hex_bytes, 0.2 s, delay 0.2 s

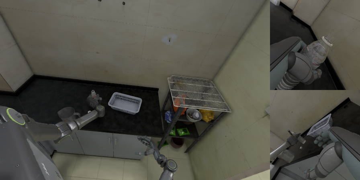R 117 895 387, -97 21 16, 16 0 99, 94, tips 18 0 148, 25 112 149, 5 112 149, -15 113 145, -32 110 129. L -298 902 859, 6 27 96, 100 0 -7, 12, tips 18 -32 147, 24 -63 147, 5 -60 147, -14 -63 143, -33 -82 129. Camera 1038, 7 68 73, 99 -10 0

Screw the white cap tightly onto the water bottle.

8008008008008008002BE8008008008008008008008008008008008008008008008467F17E88137FB7DBFFF800800800800800800800800800800800800800800800
